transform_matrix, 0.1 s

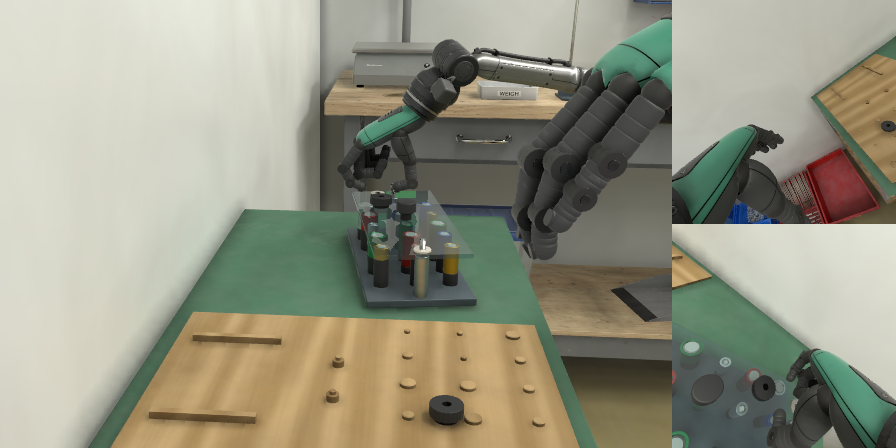R 551 -438 904, 0 0 -100, 100 -8 0, 25, tips 16 19 107, 16 75 108, 7 43 74, -10 40 64, -22 39 58. L 441 295 1094, 0 1 -100, -100 1 0, 96, tips 15 12 123, 21 -106 124, 4 -106 125, -13 -107 122, -28 -104 102. Base. Camera 603 702 1227, 1 -95 -31, -100 -1 1
right matrix: 0.078 0.997 0.000 0.551 0.997 -0.078 0.000 -0.438 0.000 0.000 -1.000 0.904; gripper: 0.025; thumb: 0.016 0.019 0.107; index: 0.016 0.075 0.108; middle: 0.007 0.043 0.074; ring: -0.010 0.040 0.064; little: -0.022 0.039 0.058
left matrix: -0.007 -1.000 -0.003 0.441 -1.000 0.007 0.007 0.295 -0.007 0.003 -1.000 1.094; gripper: 0.096; thumb: 0.015 0.012 0.123; index: 0.021 -0.106 0.124; middle: 0.004 -0.106 0.125; ring: -0.013 -0.107 0.122; little: -0.028 -0.104 0.102
base: 0.000 0.000 0.000

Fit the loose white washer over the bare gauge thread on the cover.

right matrix: 0.232 0.973 0.003 0.551 0.973 -0.232 -0.005 -0.446 -0.004 0.004 -1.000 0.902; middle: 0.007 0.044 0.073; ring: -0.010 0.040 0.066; little: -0.021 0.040 0.058
